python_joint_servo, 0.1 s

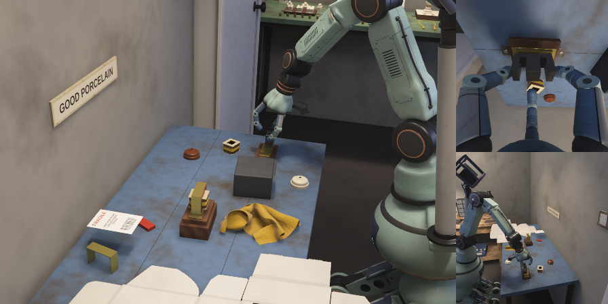R joints 30 13 117 34 29 -122, 422 -199 888, 32 3 -95, 39 91 16, 56, tips 0 -42 147, 38 24 147, -18 11 142. Torso joints 190. Base. Camera 121 1388 1642, 23 -86 -46, -96 -28 3
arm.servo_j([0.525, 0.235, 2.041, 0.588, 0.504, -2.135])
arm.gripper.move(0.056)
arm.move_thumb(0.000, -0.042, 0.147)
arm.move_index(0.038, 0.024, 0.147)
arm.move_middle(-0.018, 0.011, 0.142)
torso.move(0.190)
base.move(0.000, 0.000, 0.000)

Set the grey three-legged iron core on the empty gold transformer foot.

arm.servo_j([0.523, 0.239, 2.041, 0.582, 0.500, -2.129])
arm.gripper.move(0.041)
arm.move_thumb(0.000, -0.028, 0.143)
arm.move_index(0.024, 0.006, 0.142)
arm.move_middle(-0.018, 0.010, 0.142)
